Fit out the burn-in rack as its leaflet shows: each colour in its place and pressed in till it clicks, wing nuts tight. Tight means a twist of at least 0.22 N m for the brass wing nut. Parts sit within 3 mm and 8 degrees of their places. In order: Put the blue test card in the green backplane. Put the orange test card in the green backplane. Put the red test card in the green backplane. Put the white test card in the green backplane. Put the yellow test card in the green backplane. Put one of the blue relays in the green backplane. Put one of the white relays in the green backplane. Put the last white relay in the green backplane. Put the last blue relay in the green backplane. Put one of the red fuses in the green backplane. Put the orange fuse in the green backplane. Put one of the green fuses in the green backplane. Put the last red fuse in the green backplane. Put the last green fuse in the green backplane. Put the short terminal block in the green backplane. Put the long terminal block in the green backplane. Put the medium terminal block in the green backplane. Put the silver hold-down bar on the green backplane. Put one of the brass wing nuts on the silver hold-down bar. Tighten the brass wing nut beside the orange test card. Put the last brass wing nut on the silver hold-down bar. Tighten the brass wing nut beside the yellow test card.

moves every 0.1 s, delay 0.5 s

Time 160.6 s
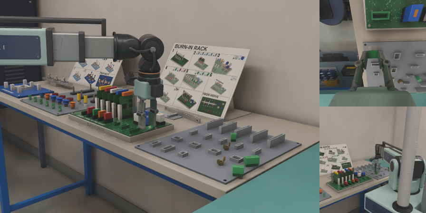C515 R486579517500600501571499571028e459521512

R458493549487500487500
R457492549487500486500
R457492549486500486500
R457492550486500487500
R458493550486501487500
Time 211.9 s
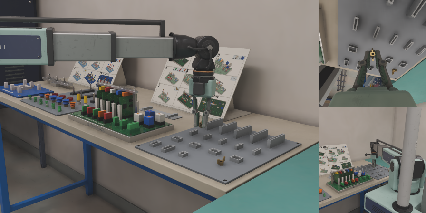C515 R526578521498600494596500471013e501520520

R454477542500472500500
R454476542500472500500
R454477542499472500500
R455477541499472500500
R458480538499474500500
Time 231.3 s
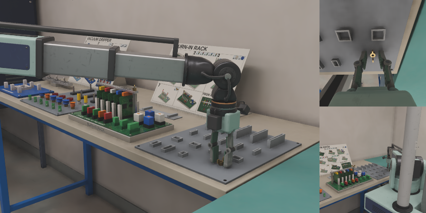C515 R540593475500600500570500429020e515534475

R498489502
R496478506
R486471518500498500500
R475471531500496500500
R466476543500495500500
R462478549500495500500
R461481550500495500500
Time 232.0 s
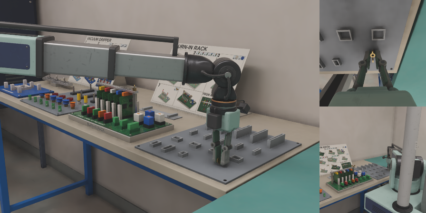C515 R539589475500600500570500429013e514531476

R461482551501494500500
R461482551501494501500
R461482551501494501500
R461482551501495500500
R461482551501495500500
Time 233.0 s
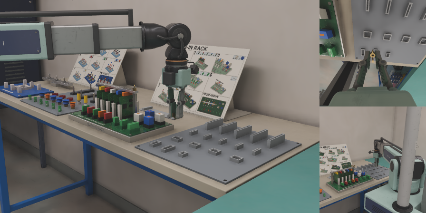C515 R507570517500600500581500441013e483514511

R460481551500494500500
R460482551501494500500
R461482551501495500500
R461482550501495500500
R461482551501495501500
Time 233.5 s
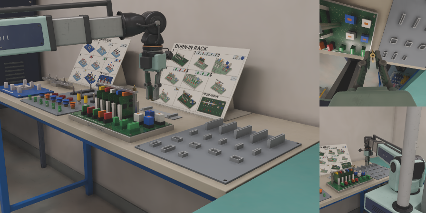C515 R490561540500600501586500449013e467507530

R461482551501494501500
R461482551501494501500
R461482551501494500500
R461481551501494500500
R461482551501494500500
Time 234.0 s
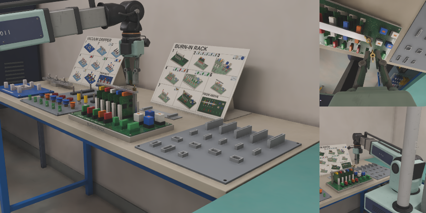C515 R471553564501600501590500456013e451500549

R461484550501495500500
R462491549501495500500
R465502545500495501500
R473520535500496501500
R483534523
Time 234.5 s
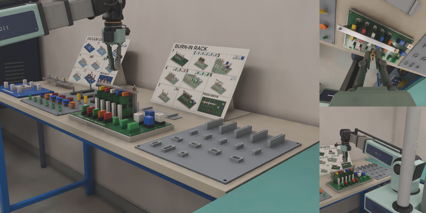C515 R454545587500600502594500465013e436493568

R491537511501499500500
R496532504
R499520501
hold
hold
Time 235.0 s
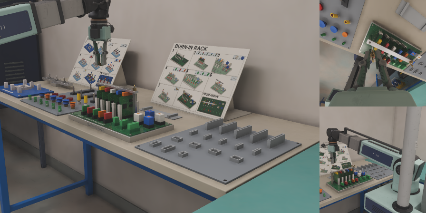C515 R440548605500600501596500471013e425496584

hold
R500501499
R500503499500500499500
R500506499
R500507500501500499500
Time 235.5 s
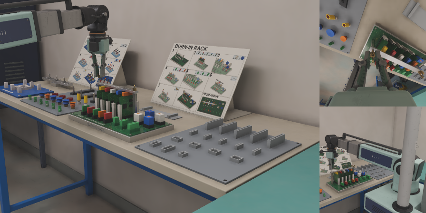C515 R439557606500600502596500472013e424503585

R500509500
R500510500
R500508500
hold
hold
R500503500500516501500
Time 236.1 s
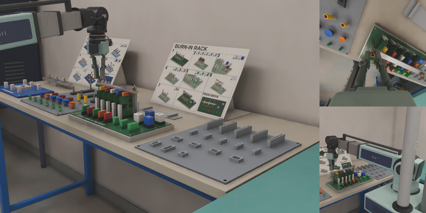C515 R439560606501600503596500471013e424505584

R500503500500534501500
R500503500500553502500
R500503500501562502500
R500503500501561502500
R500503500501553502512
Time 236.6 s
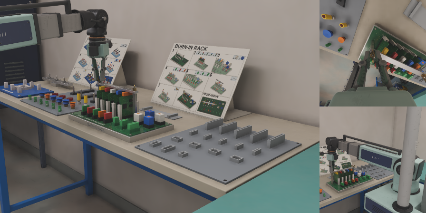C515 R439561606501600503594500467013e424507584

R500503500500534501500
R500503500500517501500
R500501500
R500498500
R500493500499500501500
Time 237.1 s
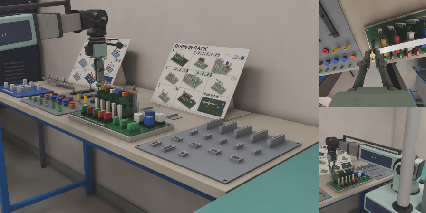C515 R439561606502600503537502407013e423507584

R500488500498500501500
R500484500
R501485499498500501475
R502490494
R504495488
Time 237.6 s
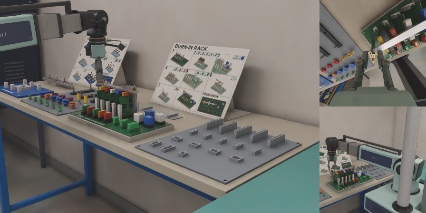C515 R439561606501600503523502403025e424506584

R504500484
R503503485
R502506490
R501509495
R501509499
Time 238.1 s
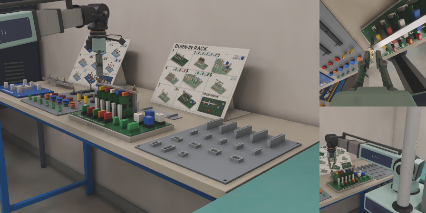C515 R439556604500600500523500403000e425502584

R500508500
R497504499500497500500
R492502498500495500500
R485500502500492500500
R480500508500490500500
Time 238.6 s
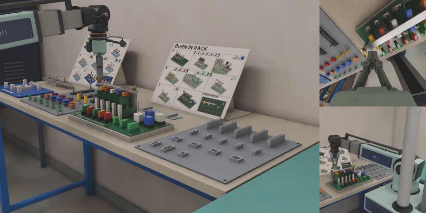C515 R440558600500600500523500403000e425504580

R480500519500488500500
R486500527500486500500
R498500532500485500500
R511500530500485500500
R524500519500485500500
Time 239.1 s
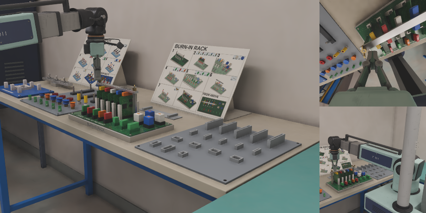C515 R436559601500600500532500405000e421505580

R531500507500485500500
R530501491500485500500
R525500478500485500500
R513500469500485500500
R500500468500485500500
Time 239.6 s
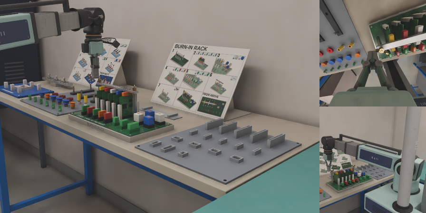C515 R436559612500600500552500415000e422505591

R484500474500485500500
R473500483500485500500
R468500497500485500500
R469501511500485500500
R478500523500485500500
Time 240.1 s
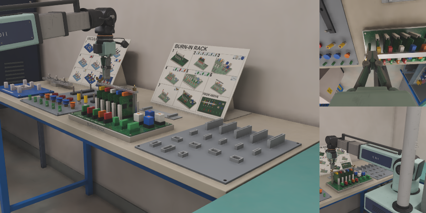C515 R445559604500600500571500429000e430505584

R488500531500485500500
R505500531500485500500
R518501526500485500500
R529501514500485500500
R533500500500486500500
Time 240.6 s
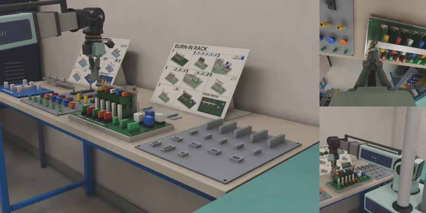C515 R433560603500600500586500448000e419505583

R530500486500486500500
R522500476500485500500
R506500470500485500500
R492500470500485500500
R479500476500485500500
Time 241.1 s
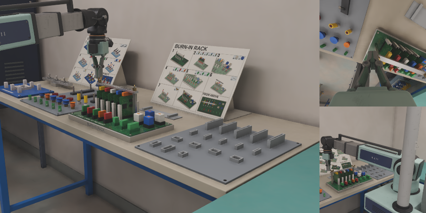C515 R440560612500600500595500470000e426505592

R470500488500485500500
R467500502500485500500
R470500514500485500500
R483500525500485500500
R496501531500485500500
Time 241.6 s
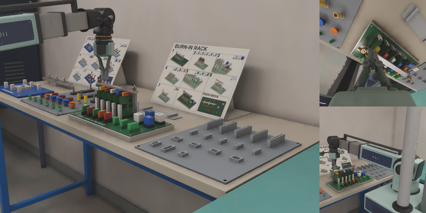C515 R443560601500600500600500493000e427505581

R511501530500485500500
R524500523500485500500
R532500510500485500500
R533500497501485500500
R525501482500485500500
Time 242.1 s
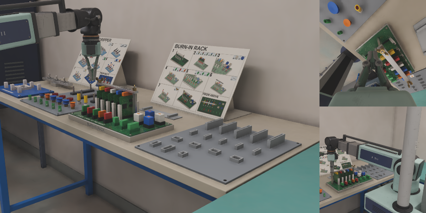C515 R432560607500600500599500517000e418506586

R515500472500486500500
R500500469500485500500
R486500471500485500500
R474500480500485500500
R468500490500485500500
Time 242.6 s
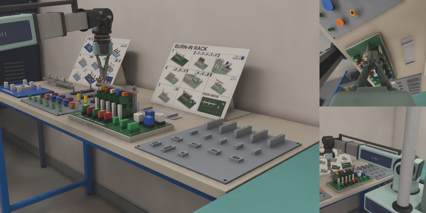C515 R444560610500600500592500539000e429505590

R470500507500485500500
R476500520500485500500
R488500529500485500500
R502500532500485500500
R517501528500485500500
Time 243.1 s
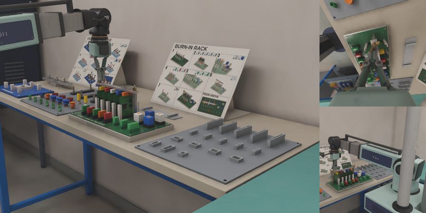C515 R438560599500600500580500560000e423506579

R527501520500486500500
R530501505500487500500
R526500493500488500500
R518500488500490500500
R510499488500492500500
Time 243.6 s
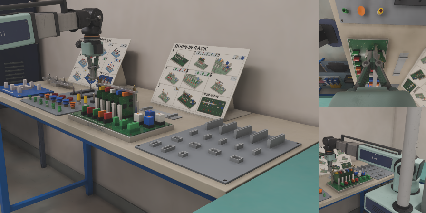C515 R434560610500600500564500577000e421506590

R503495492
R499490495
R495489496
R491491496500500500540
R486496495500500500540
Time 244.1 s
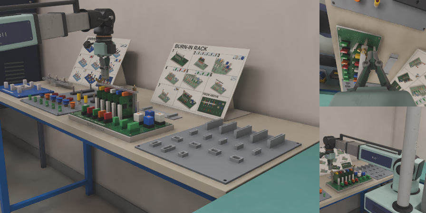C515 R444560610500600500549500587000e430506589

R484499494500500500540
R488500495500500500528
hold
hold
hold
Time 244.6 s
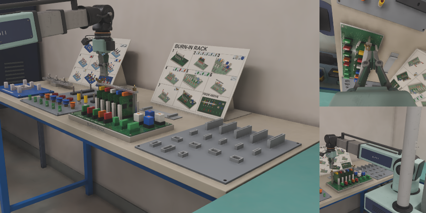C515 R442556607500600500548500588016e427503587

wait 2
R500506500
R500512500
R500516500
R500514500
R500509500
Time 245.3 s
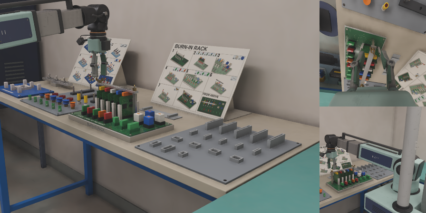C515 R439556606500600500548500588044e424503586

R500505500500500500460
R500501500500500500460
R500500500500500500460
R500500500500500500460
R500500500500500500474
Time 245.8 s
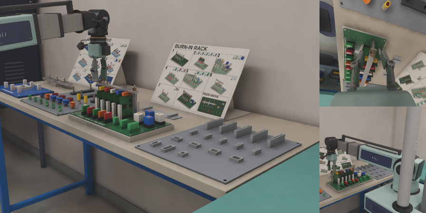C515 R439562606500600500548500588044e424507586

hold
R500500500500502500500
R500500500500512500500
R500500500500525500500
R500500500500542500500
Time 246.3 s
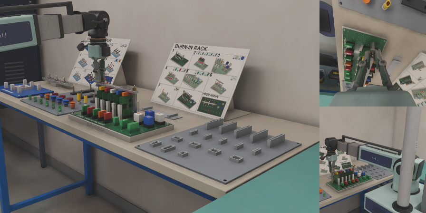C515 R439562606500600500548500588012e424508586

R500500500500555500500
R500500500500563500500
R500500500500566500500
R500500500500567500500
R500500500500567500500
R500500500500567500500
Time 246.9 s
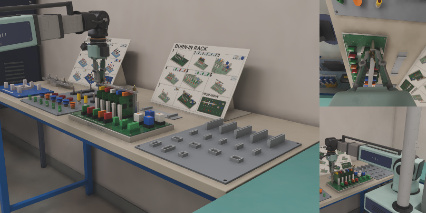C515 R439562606500600500576500565012e424508586

R500500500500567500500
R500500500500567500500
R500500500500565500500
R500500500500556500500
R500500500500543500500
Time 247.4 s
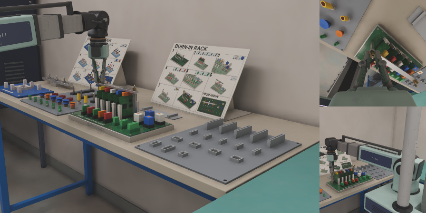C515 R439562606500600500595500468012e424508586

R500500500500526500500
hold
R500500500500505500500
hold
hold
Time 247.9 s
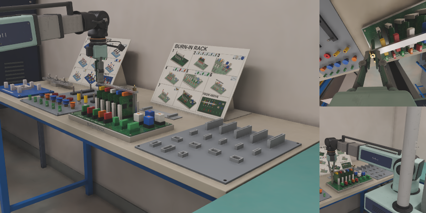C515 R439562606500600500529500404012e424508586

R500500500500502500531
hold
hold
hold
hold
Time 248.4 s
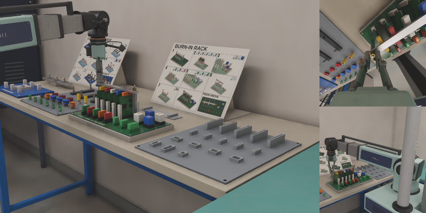C515 R439562606500600500514500401012e424508586

hold
hold
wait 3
R500498500
R500490500
R500479500
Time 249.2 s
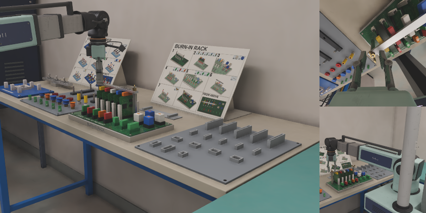C515 R439562606500600500513500401043e424508586

R500468500
R500460500
R500455500
R500454500500500500536
R500459500
R500468500
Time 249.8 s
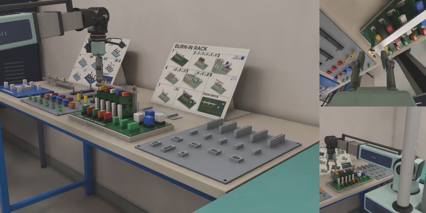C515 R439556606500600500513500401043e424502586

R500481500
hold
hold
R500500500
hold
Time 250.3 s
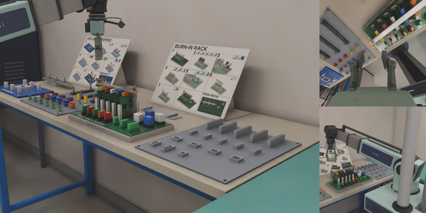C515 R439537606500600500513500401068e425486586

hold
hold
hold
hold
hold
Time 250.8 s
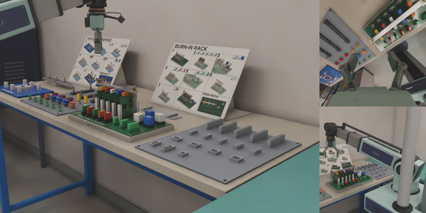C515 R439535606500600500513500401079e425484586

hold
hold
hold
hold
hold
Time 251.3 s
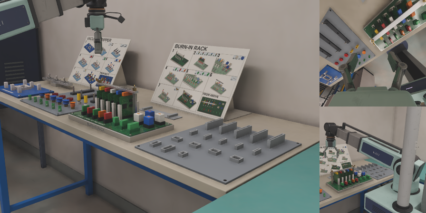C515 R439535606500600500513500401079e425484586

done
